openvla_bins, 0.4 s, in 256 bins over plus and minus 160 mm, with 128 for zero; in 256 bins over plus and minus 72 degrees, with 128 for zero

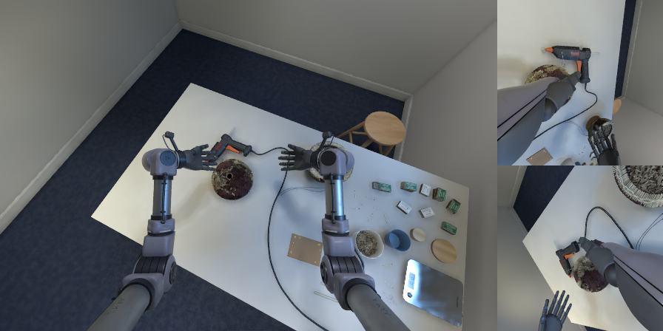R 112 -52 755, -98 -16 11, 10 8 99, 28, tips 56 104 75, 30 143 97, 5 151 106, -20 145 97, -44 120 88. L -115 -52 754, 98 -16 12, 10 -8 -99, 29, tips 55 -104 74, 30 -143 97, 5 -153 102, -20 -144 98, -44 -120 89. Base. Head 0 68. Camera 1697, 0 -37 -93

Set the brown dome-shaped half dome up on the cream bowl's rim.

128 128 128 128 128 128 74 128 128 128 128 128 128 128 128 128 128 128 128 128 128 128 128 128 128 128 128 128 77 128 128 128 128 128 128 128 128 128 128 128 128 128 128 128 104 138 140 128 128
